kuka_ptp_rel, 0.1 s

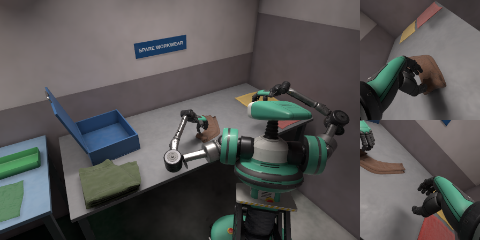R joints 123 35 -73 102 -88 64 -163, 552 37 203, 12 17 -98, 57 79 21, 48, tips 15 15 125, 21 79 126, 4 78 126, -13 79 121, -27 81 109. L joints 123 124 -84 131 115 -67 -31, 384 386 71, 12 -4 -99, -80 59 -12, 36, tips 15 -21 124, 21 -72 125, 4 -73 125, -12 -72 122, -28 -75 109. Torso joints 91. Base. Camera -898 207 1003, 81 21 -55, 22 -97 -4

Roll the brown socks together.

R: PTP_REL {A1 -0.10, A2 0.00, A3 -0.06, A4 0.01, A5 -0.05, A6 -0.08, A7 -0.01}
R: GRIP(47.9)
L: PTP_REL {A1 0.67, A2 1.97, A3 -1.91, A4 0.19, A5 0.43, A6 0.62, A7 -2.32}
L: GRIP(30.9)
L: SET_index({index_x 0.0, index_y 1.4, index_z -0.1})
L: SET_middle({middle_x 0.0, middle_y 1.0, middle_z -0.1})
